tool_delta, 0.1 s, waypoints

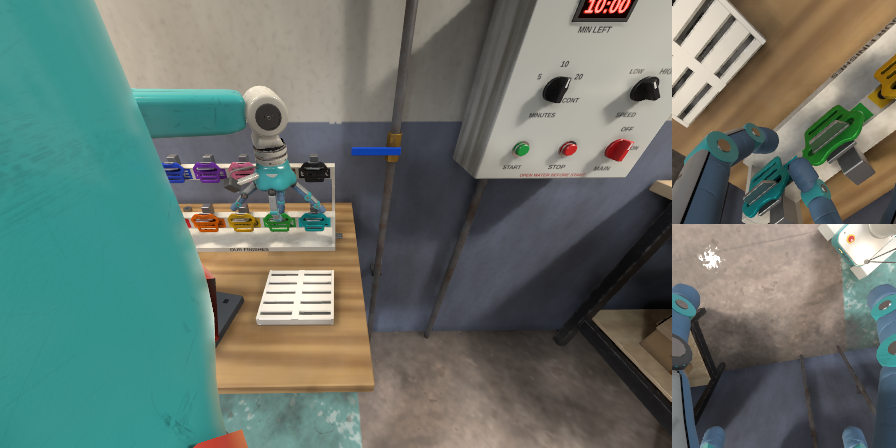R 503 -65 -1, 0 100 0, -58 0 82, 126, tips 0 -73 123, 72 0 123, 0 72 123, -72 0 123. L -125 300 473, -2 100 8, -100 -2 -1, 126, tips 0 97 107, 14 0 124, 0 -94 111, -14 0 124. Base. Head 55 35. Camera 455, 0 57 82, 100 0 0

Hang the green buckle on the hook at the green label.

R501500500500500500500t500500500m500500500 L509530490501500500483t500463516i528500500m500533513r472500500 B500500500 E499501
